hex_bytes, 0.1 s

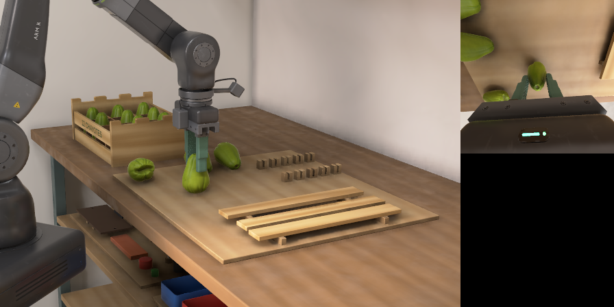R -65 435 1484, 0 100 0, 47 0 -88, 37. Camera 505, 0 27 96, 100 -1 0

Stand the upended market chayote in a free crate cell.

8017FE7757F6804800B3F
